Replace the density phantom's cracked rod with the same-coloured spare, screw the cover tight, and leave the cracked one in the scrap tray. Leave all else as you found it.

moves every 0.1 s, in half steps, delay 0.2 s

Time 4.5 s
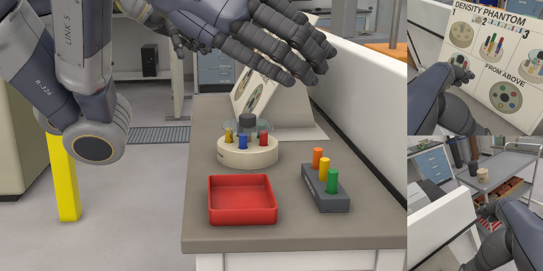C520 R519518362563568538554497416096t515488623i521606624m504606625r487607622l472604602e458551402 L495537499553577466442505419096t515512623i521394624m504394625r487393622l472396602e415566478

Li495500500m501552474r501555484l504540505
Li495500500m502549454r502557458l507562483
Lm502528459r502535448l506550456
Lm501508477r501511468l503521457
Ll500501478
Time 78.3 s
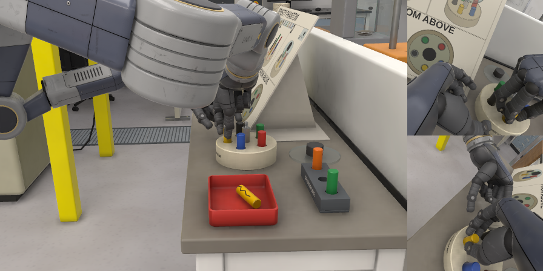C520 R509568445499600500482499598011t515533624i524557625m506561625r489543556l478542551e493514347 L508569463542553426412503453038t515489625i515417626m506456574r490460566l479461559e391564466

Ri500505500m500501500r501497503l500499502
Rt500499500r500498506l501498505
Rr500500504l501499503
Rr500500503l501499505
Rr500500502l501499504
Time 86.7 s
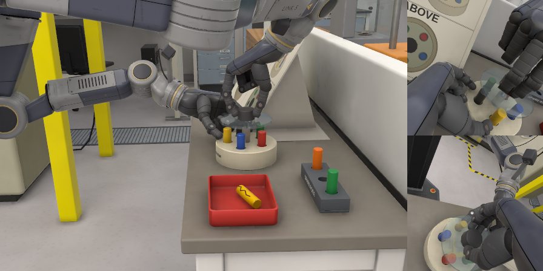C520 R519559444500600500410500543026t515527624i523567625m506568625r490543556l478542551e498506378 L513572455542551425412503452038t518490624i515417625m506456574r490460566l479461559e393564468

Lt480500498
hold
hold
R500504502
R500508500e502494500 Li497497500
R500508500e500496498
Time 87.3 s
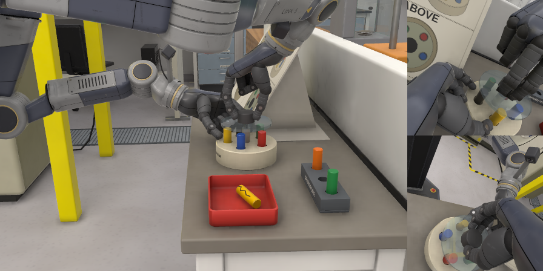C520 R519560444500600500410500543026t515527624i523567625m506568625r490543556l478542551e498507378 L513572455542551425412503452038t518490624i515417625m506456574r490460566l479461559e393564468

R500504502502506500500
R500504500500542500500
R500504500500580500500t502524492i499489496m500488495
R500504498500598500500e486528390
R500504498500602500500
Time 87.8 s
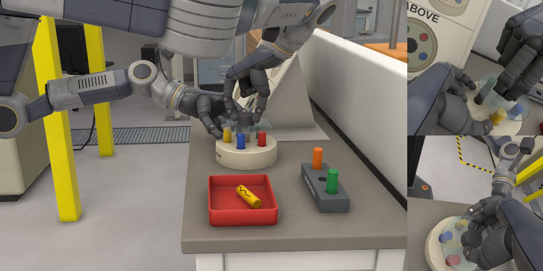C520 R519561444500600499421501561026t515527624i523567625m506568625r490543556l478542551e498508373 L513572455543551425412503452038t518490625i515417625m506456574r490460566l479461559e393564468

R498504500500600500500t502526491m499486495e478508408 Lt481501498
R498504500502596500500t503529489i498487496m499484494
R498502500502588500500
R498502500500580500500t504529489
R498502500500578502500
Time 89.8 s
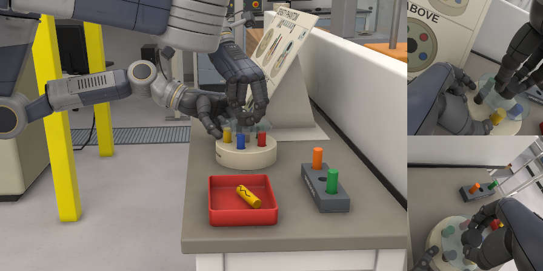C520 R519561445501600501553500415025t516528624i524568625m506569625r490543556l478542551e495509390 L513572455542551425412503452038t518489624i515416626m506456574r490460566l479461559e392564468

hold
R498500500t501519494i499490497m500489496
R500500498500500502500t500507498i500497499m500496499e502490500
Rt500499500i500501500m500501500e502490500
Rt500498500i499502500m500502500 Li497496499
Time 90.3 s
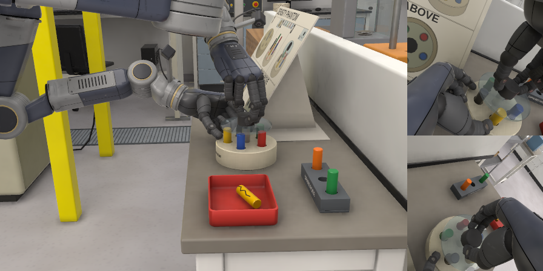C520 R519561445501600501545500411026t516527624i524568625m506569625r490543556l478542551e495505394 L513572455542551425412503452038t518489625i515417626m506456574r490460566l479461559e392564468

Rt500497500i499503500m500503500
Rt500497500i500504500m500504500
Rt499492500i500507500m500506500r500500503l501498502 Lt482501498
Ri500504500m500504500r500499504l501497503 Li497497500
Rr500498507l500499504
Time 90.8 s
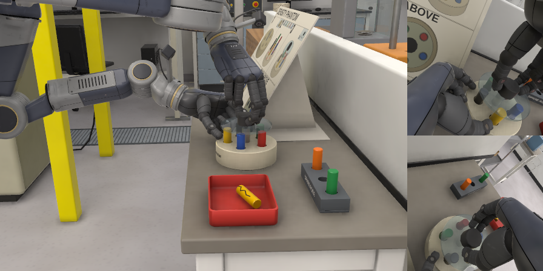C520 R519561445500600500545500411035t516523624i524573625m506573625r490543556l478542551e495504394 L513572455542551425412503452038t518489625i515416625m506456574r490460566l479461559e393564468

R502500500500494500500t500499500r500499504l500499503e502492496
R502500500500456500500r500500504e514456478 Lt482501497
R502500500500416500500r500500502l500500502e521438450 Li497497499
R500502496500400500500r500500502l501500502e521448428 Le496502500
R498502496500396500500r500500502 Li497497500
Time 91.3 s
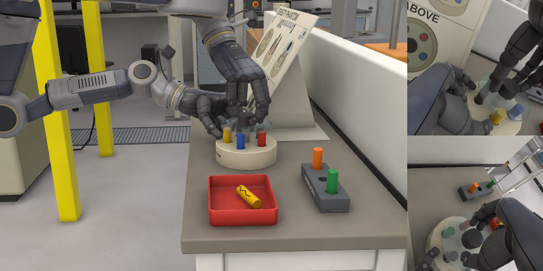C520 R519561446501600500564500423044t515517624i524576625m506576625r490541563l478539556e496500392 L513572455543551425412503452039t518490624i515417625m506456574r490460566l479461559e392564468

R500500498500396500500l501500502 Li497498500
R502498500500396500500r500499501
R500500502500396500500e496484400 Lt483500499
R500500502500398500500l500500501
R500498500502404500500e484486414 Li497498500
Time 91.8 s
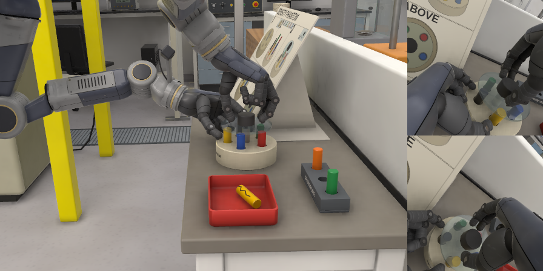C520 R519561445500600500599500510044t515517624i524576625m506576625r490540566l479539559e500491369 L513572455543551425412503452039t518490624i515416625m506456574r490460566l479461559e392564468

R502500500502410502500
R502500500500420500500e487480454
R504498502502432500500 Lt483500499
R504498502502438500500
R504500502502440500500
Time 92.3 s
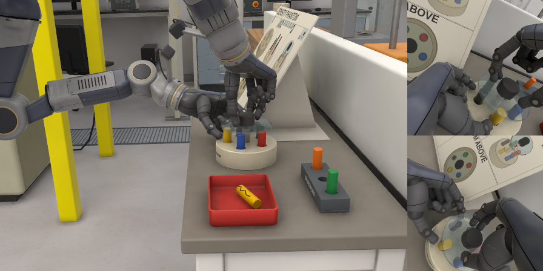C520 R518561445500600499559500581044t515517624i524576625m506576625r490540566l479539560e497486350 L513572455543551425412503452038t518490624i515416625m506456574r490460566l479461559e393565468

R504500502500440500500 Lt483500498
R504500502500438500500e496580496 Li498499500
R500500502500434500500e494598510
R500502500500422500500e497586532
R500502500500408500500
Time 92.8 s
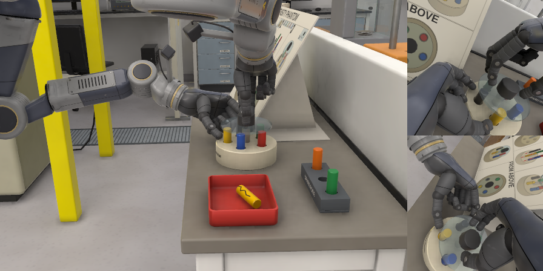C520 R519561445500600500505500600044t515518624i524576625m506576625r490540566l479539560e496496346 L513572455543551425412503452038t518490624i515417626m506456574r490460566l479461559e393564468

R500502502500400500500
R500502502498396498500t500501500i500499500m500499500
R500500502498394498500t500505500i500498500m500498500e514474620
R502498502498396498500t500501500i500500501m500499500
R502498502500426500500t500506499i500497500m500497499 Li497498499
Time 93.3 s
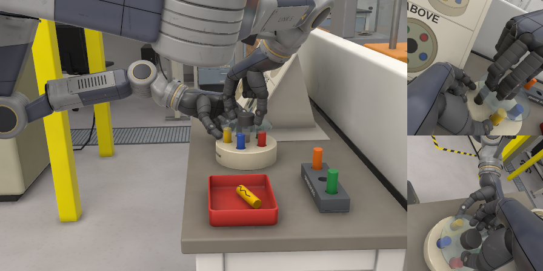C520 R519561445500600501426500567043t515518624i524575625m506576625r490540566l479539560e498509364 L513572455543551425412503452039t518490624i515417626m506456574r490460566l479461559e392564468

R500498500498468500500t501519496i499490499m500491498r500500498l500501498
Rt500501500i500498500m500499500r500501500l501500500
Rt501507499i500497500m500498500r500500499l500500499
Rt502521494i499491498m500493498r500500497l500500498
Rt505537485i498482494m499484494r500500497l500500497
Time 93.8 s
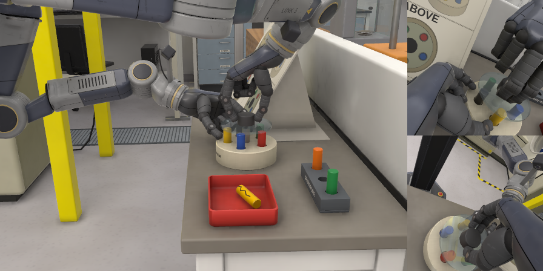C520 R519561445499600501405499530031t515524624i523570625m506571624r490540565l479539559e498504383 L513572455543551425412503452039t518490624i515417625m506456574r490460566l479461559e392564468

Rt505538483i498482494m499485494r500500497
R498500502t506539482i498479493m500483493r500500497l501501498 Lt484499499
R498500502500532498500t505537484i498480494m500484495l501501498
R498502502500574498500t505534485i498482494m500486495r500500497l501501498e504516402 Lt484498498
R500502500500598500500t504530489i498486496m500489497l500500498
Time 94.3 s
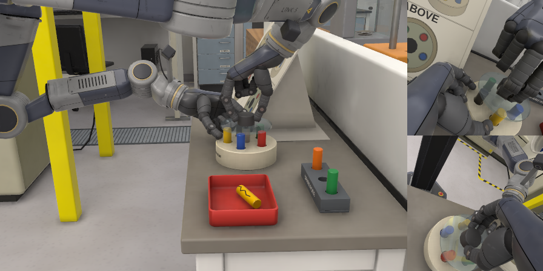C520 R519561445500600500405500533025t514527623i524567625m506567623r490540561l479540555e498504383 L513572455542551425412503452039t518490624i515417625m506456574r490460566l479461559e392564468

R500502500502604502500t503523493i498489497m500493498r500501497l500500498e488520384
R500502502502604500500t503517495i498492498m500496499l500500498 Li498500500
R500502502500600500500t503512497i498494499m500498500l500501498e482494412 Lt484499499
R500502502500592500500t502509498i499496499m500499500r499501499
R500502502502582500500t502511498i499495499
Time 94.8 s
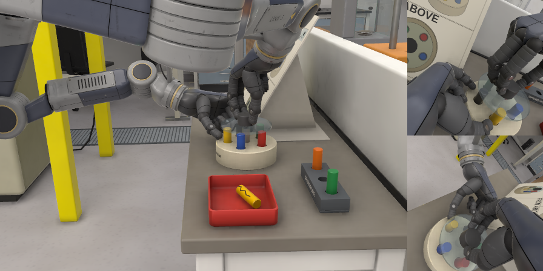C520 R519561445501600500468500595026t514526624i524568625m506567624r490541557l479540552e497508355 L513572455543551425412503452039t518490624i515416625m506456574r490460566l479461559e392564468

R500502502502574500500t503516496i499492498m500496499r500502499l500501500
R500502502500570502500t503521494i499491498m500494498
R500502502500570502500m500493498 Li498501501
R500502504500570500500t504522493i498489497m500492497
R500502504500574500500t504521494
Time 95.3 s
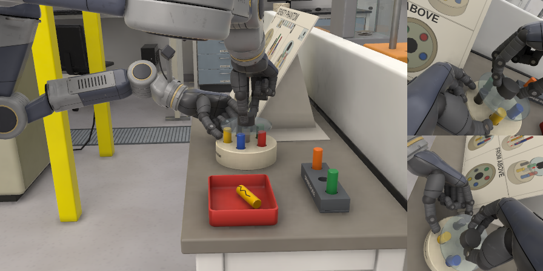C520 R519561445500600500539500592026t514527624i524568625m506567624r490543556l478542551e495500344 L513572455543551425412503452038t518489624i515416625m506456574r490460566l479461559e392564468

R502502504500582500500m500492498
R502502504500592500500
R502502504498600502500t505520494m500493498e518518586 Li498500499
R502502504498606502500
R502502502498608500500t505519495i499491498e506520610
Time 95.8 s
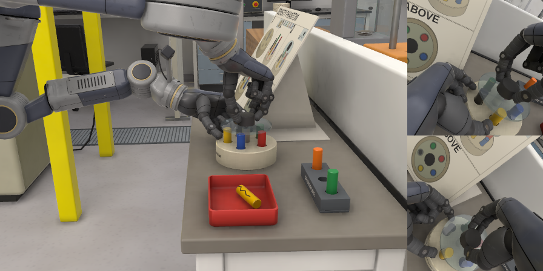C520 R518561445500600501587499549026t513527624i523568625m506567624r490543556l478542551e497502353 L513572455543551426412504452038t518490624i515417626m506456574r490460566l479461559e392564468

R502502502498606500500 Li497501499
R502502502498606500500t505518495m500494498e490520604
R502502502498608502500e488500602
R502504500498608502500t505517496i499492498m500495499e490464592
R502502500498594502500e489454578
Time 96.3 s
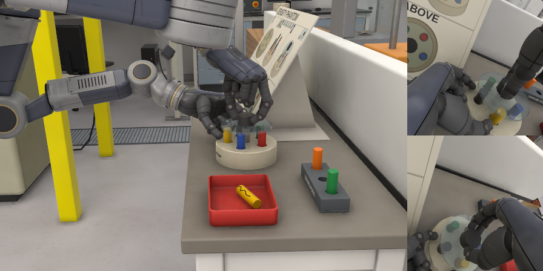C520 R519561445501600501584500446026t514526624i524567625m506567624r490543556l478542551e498507379 L513572455543551425412503452038t518489624i515416625m506456574r490460566l479461559e393564468

R502502502498554502500
Rt505516496 Li498502500
Rt505515496i499492498
Ri499493498
R502502500t503510498i499495499m500497499
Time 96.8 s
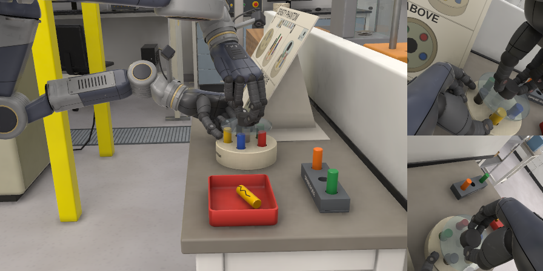C520 R519561445501600501545500411026t514526624i524568625m506567625r490543556l478542551e496501394 L513572455543551425412503452038t518489624i515416625m506456574r490460566l479461559e393564468

Rt501502500i500499500m500499500e500490504
R502502500500502500500t500499500i500501500m500501500 Li497503501
Rt500498500i500502500m500502500
Rt501497500i500504500m500504500
Rt501495500i500505500m500505500r500500501l500500501
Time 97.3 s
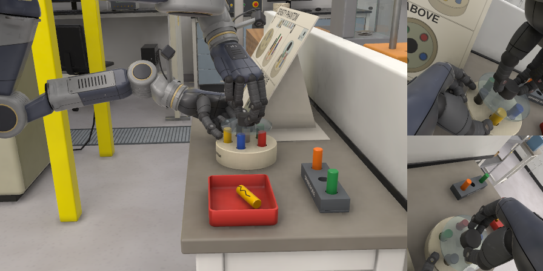C520 R519561445501600501545500411029t513524624i524569626m506569625r490543556l478542551e496499394 L513572455543551425412503452038t518490624i515417626m506456574r490460566l479461559e392563468

Rr500498504l501498503 Li498501499
Rt501498500r500499503l500499503
Rt501497500i500503500m500503500r500498506l500498505
Rr500500504l500499503
R500500500r499500504l500500503
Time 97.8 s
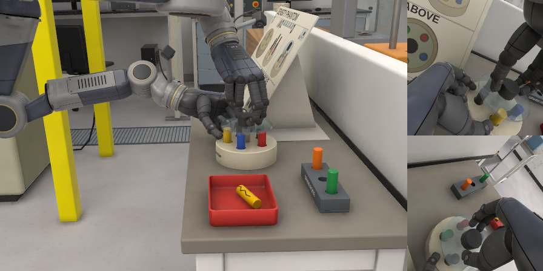C520 R519561445501600501544500410040t515520624i524574626m506574625r490542559l478541554e496500394 L513572455543551425412503452039t518490624i515417626m506456574r490460566l479461559e392563468

Rr500500502l501500502
R500500500500486500500r500500502e504482498
R500500500500448500500l500500501e513458470
R500498498500412500500r500499501l500500501 Le498502500
R500500496498398500500r500499501 Li497501499
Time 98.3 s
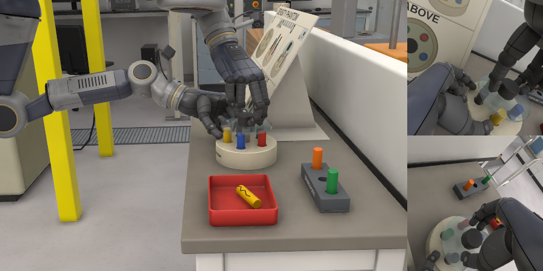C520 R519561446501600501553500415044t515517624i524577626m506576625r490541565l479540558e496498394 L513572455543551425412503452039t518490624i515417625m506456574r490460566l479461559e392564468

R500498498500396500500
R498502500500396500500
R500500500500396500500 Lt483498498i497501500
R500500500500396500500e496484396
R500498498502398500500 Le496500498
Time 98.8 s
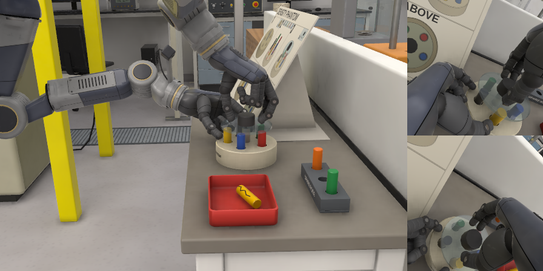C520 R519561445500600500600500494044t515517624i524577626m506576625r490540566l479540559e500489374 L513572455543551425412503452039t518490624i515417625m506456574r490460566l479461559e392564468

R502498500502406500500e485482420
R502500500500414500500 Lt483497499e498504500
R502498502500426500500
R504498502502436502500
R504500500502442502500 Li498501500
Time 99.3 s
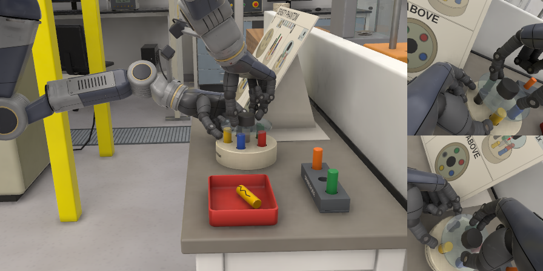C520 R518561445501600499567500574044t515517624i524577626m506576625r490540566l479540559e498484353 L513572455543551425412503452038t518490624i515417625m506456574r490460566l479461559e392565468

R506498500502444500500
R504500502500442500500
R502500502500440500500e496590490 Lt483498498
R500500500502438500500e492608500
R500502498500428498500e494602528
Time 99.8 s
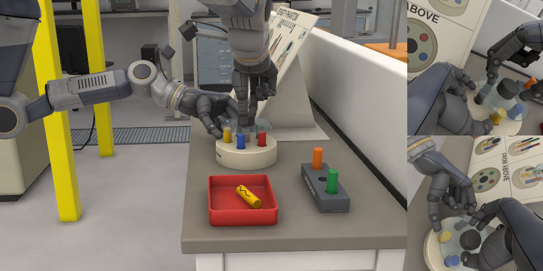C520 R519561445500600500518500598044t515517624i524577626m506576625r490540566l479540559e497490347 L513572455543551425412503452038t518490625i515416625m506456574r490460566l479461559e392564468

R500502500498412498500
R500502502498402500500
R502500502500396500500
R500500502500394500500t500504500i500498500m500499500e516476618
R500500502500394498500t501515498i499492499m500494499r500500498l500500499
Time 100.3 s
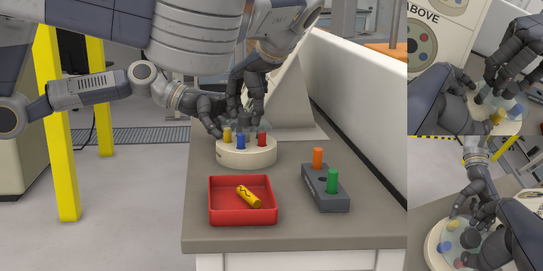C520 R519561445500600500444500583044t515517624i524577626m506576625r490540566l479540559e497510357 L513572455543551425412503452038t518490624i515417625m506456574r490460566l479461559e392564468

R500498502498418498500t500504500i500497500m500499500r499500500l500499500
R500498502498460498500t501514497i499492499m500492499r500500499l500500499 Li498501500
Rt499496500i500502500m500500501r500500501l501500501
Rt498496500i500502500
Rt499497501i501501501m500497501
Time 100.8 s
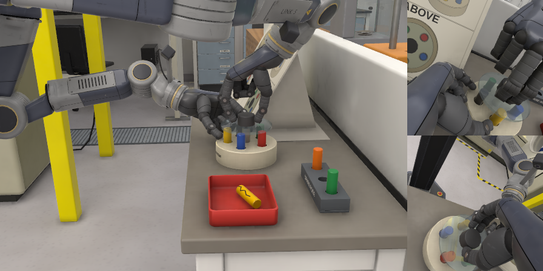C520 R519561445500600501405499530030t516525624i523569625m506570624r490540565l478539558e498505383 L513572455543551425412503452039t518490624i515417625m506456574r490460566l479461559e392564468

Rt501516497i500492499m500492498r500500499l500500499
Rt503534489i498483496m500485494r500500497l500500497
Rt500503500i500498500m500499500r500500501l500500501
Rt501517495i499492498m500492498r500501500l501500500 Lt483497498
Rt503531488i498485495m500485494r500501498l500501498
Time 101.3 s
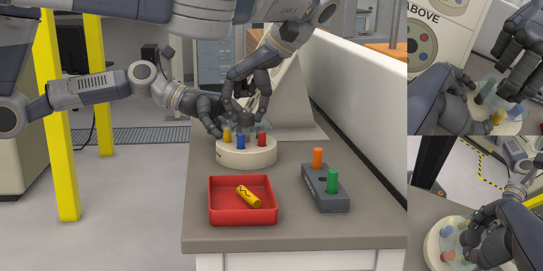C520 R519561445500600500405500530026t515526624i524568625m506567624r490540564l479539558e498505383 L513572455543551425412503452039t518490624i515417625m506456574r490460566l479461559e392564468

R500500500500522500500t503532488r500500497l501500497
R500500500500564500500t502529490i498486496m499486495r500500497l500500498e505516418
R500500498500596500500t502526492i498488497m499488496r500500497l500500498
R500502498502604500500t502522493i499489498m499490497l500500498e488524378
R500502500502604500500t503518495i499492498m500492497r500500497l500501498 Li497501500
R500502500500600502500t503513497i499494499m500494498l500501498e480502410
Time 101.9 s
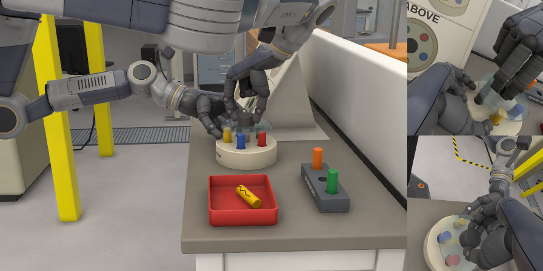C520 R519561445501600500425501566025t514526624i524567625m506566625r490540561l479540555e498508368 L513572455543551425412503452038t518490624i515417625m506456574r490460566l479461559e392564468

R500500502502594502500t502508498i499497499m500496499r500501497l500501498
R500500502502584500500t502507498i499498499m500497499l500501498e491472448 Lt483497499
R498502502500578500500
R500502502500574500500t503511498i499496500m500496499r499502499e500476486
R500500502500572500500t504517496i499493499m500493498
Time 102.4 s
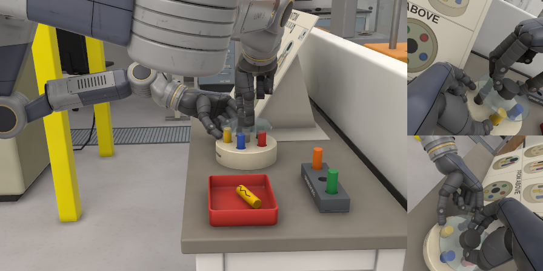C520 R519561445500600500505500600027t514525624i524567625m506566625r490541557l478541552e495507346 L513572455543551426412504452038t518490624i515417626m506456574r490460566l479461559e392564468

R498502502500570502500t504523493i499490497m500490496 Lt483497498i498501500
R498502502500574502500t504521494i499491497
R500502502498584500500t504518495i499492498m500492497
R500502504498592500500t505517496i499493498e517512566
R500502504498600500500t505516496 Li498501499
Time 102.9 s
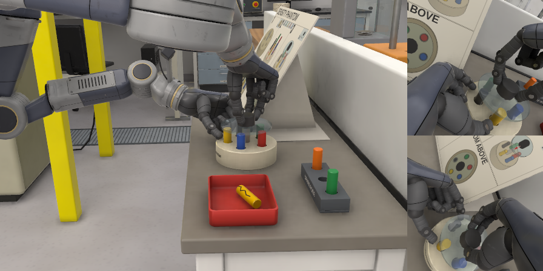C520 R519561445499600501566500575026t514526624i524567625m506566625r490543556l478542551e495503346 L513572455543551425412503452038t518490624i515417626m506456574r490460566l479461559e392564468

R500502504498604500500
R500500504498606500500e506518610
R502500504498608500500
R502500504498608500500e490518608
R500502502498606500500e490494600 Li498502500
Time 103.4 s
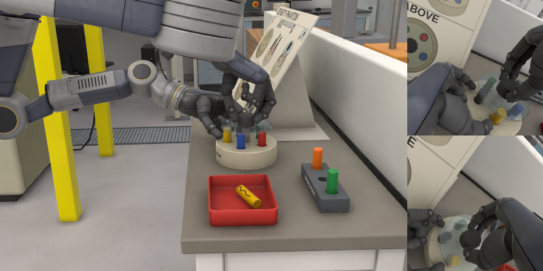C520 R519561445500600501600500492026t514526624i524567625m506566625r490543556l478542551e498508368 L513572455543551425412503452038t518489624i515416625m506456574r490460566l479461559e392564468

R500502502498606502500e492462594 Lt483498498
R500502502498594502500e491452578
R502500502498554500500
R502500502498518502500 Li498503500
hold
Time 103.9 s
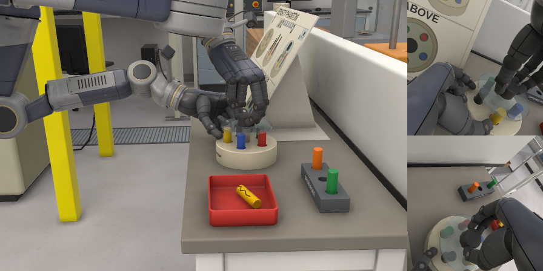C520 R519561445501600501551501414026t514526624i524567625m506566625r490543556l478542551e496504392 L513572455543551425412503452038t518489624i515416625m506456574r490460566l479461559e392564468

hold
Rt504511497i499495499m500495498
Rt501503500i500499500m500499500e500492504
Rt500499500i500501500m500501500
R502500502500500500500t500498500i500502500m500502500 Li498503501
